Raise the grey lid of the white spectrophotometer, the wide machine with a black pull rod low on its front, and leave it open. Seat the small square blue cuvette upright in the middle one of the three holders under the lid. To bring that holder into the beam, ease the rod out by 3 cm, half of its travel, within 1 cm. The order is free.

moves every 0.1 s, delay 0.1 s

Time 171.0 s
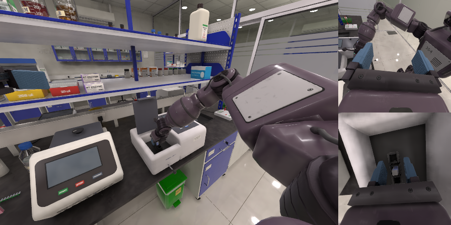C523 R477617396470586540580500560042e554520355 L434510302598507519519503402094e372568232

R500496500
R501490499
R503480496
R506470492
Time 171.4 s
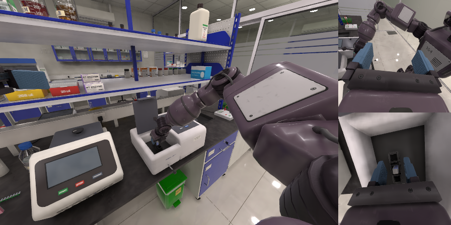C523 R477614396470586540580500560042e555519355 L434510302598507519519503402094e372568232

R509462485501500501500e521474491
R515459478502500501500
R518459474502500502500
R519460474
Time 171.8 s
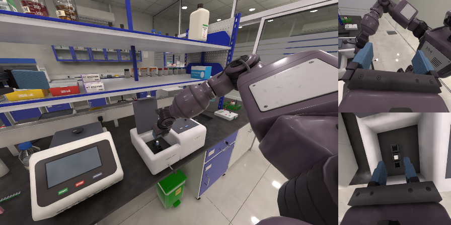C523 R484595387468585543580500560042e569506350 L434510302598507519519503402094e372568233

R516467477501500501500
R511477484
R506488491
R502495497500500500500
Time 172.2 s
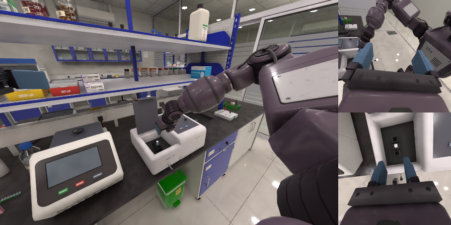C523 R489585381467584544580500560042e578502345 L434510302598507519519503402094e372568233

hold
hold
R500500500
hold
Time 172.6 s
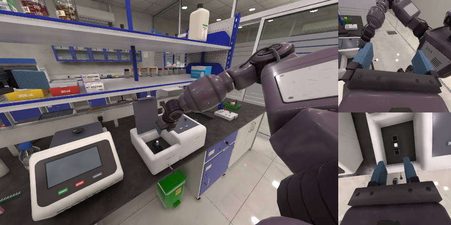C523 R489584380467584544580500560042e579502345 L434510302598507519519503402094e372568233

hold
hold
hold
hold
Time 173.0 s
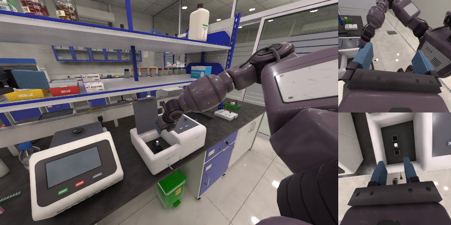C523 R489584380467584544580500560042e579502345 L434510302598507519519503402094e372568232

done
